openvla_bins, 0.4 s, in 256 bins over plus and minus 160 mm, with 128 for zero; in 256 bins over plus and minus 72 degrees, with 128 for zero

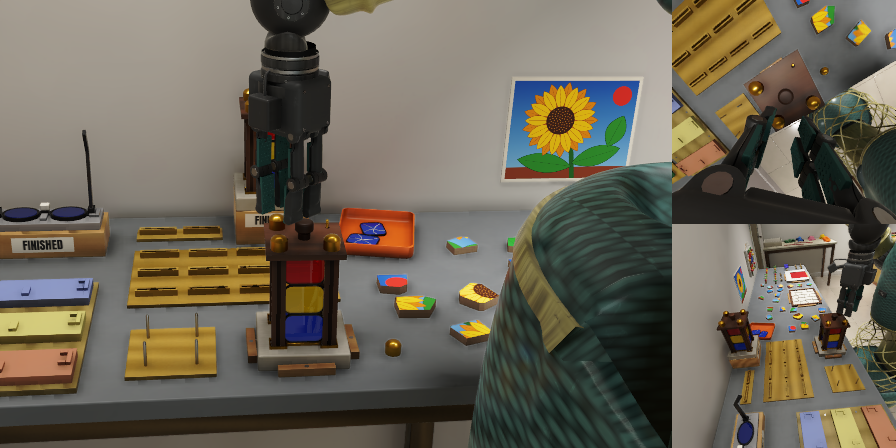R -55 -29 1091, -3 92 39, 74 28 -61, 32. Base. Camera 1426, 3 -92 -40

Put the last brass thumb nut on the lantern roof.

166 114 131 131 58 98 73 128 128 128
